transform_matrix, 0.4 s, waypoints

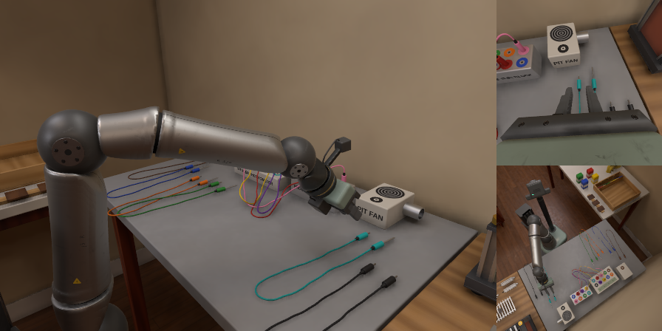R 480 -327 90, 63 -29 -72, -38 -92 4, 26. Base. Camera -184 -533 469, 76 54 -37, 57 -82 -3
matrix: 0.673 -0.381 0.634 0.480 -0.250 -0.924 -0.290 -0.327 0.696 0.037 -0.717 0.090; gripper: 0.026
base: 0.000 0.000 0.000

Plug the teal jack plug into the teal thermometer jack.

matrix: 0.648 -0.430 0.629 0.482 -0.310 -0.903 -0.297 -0.328 0.696 -0.002 -0.718 0.065
